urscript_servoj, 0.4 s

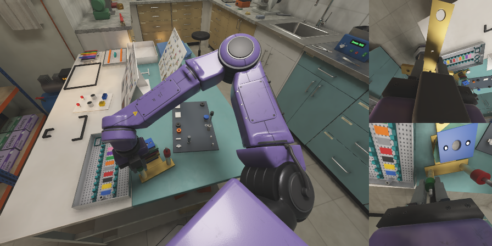R joints 123 31 60 120 88 80 65, 389 -72 107, 0 0 -100, -17 -99 0, 24. L joints 155 -15 -28 83 54 -98 35, 521 319 316, 0 0 -100, 51 -86 0, 34. Torso joints 737. Base. Head -40 49. Camera 110 -50 600, 51 -42 -75, -64 -77 0
servoj([2.1511, 0.5392, 1.0557, 2.1028, 1.5289, 1.3934, 1.1357]) # right
rq_move(189) # right
servoj([2.7054, -0.2577, -0.4945, 1.4457, 0.9406, -1.7060, 0.6137]) # left
rq_move(164) # left
set_torso([0.737])
set_base([0.000, 0.000, 0.0000])
set_head([-0.6976, 0.8502])

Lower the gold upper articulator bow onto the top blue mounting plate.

servoj([2.1572, 0.5425, 1.0586, 2.1032, 1.5336, 1.4000, 1.1298]) # right
rq_move(162) # right
servoj([2.7070, -0.2580, -0.4945, 1.4457, 0.9409, -1.7076, 0.6147]) # left
rq_move(186) # left
set_base([0.000, 0.000, 0.0002])
set_head([-0.6965, 0.8501])
